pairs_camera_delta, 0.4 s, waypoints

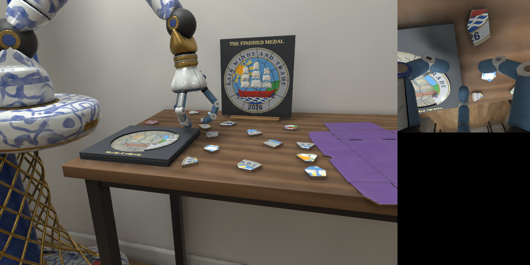R -12 -19 728, 12 98 18, 59 8 -80, 48, tips 0 -32 133, 28 16 133, -28 16 132. Base. Camera 246, -5 -95 -30

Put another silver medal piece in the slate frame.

position x=+113 y=-14 z=+26 rotation rx=+2.4 ry=-26.1 rz=-3.6 grip=-1 thumb thumb_x=+0 thumb_y=+0 thumb_z=+0 index index_x=+0 index_y=+0 index_z=+0 middle middle_x=+0 middle_y=+0 middle_z=+0 | base forward=+0 left=+0 turn_left=+0.0
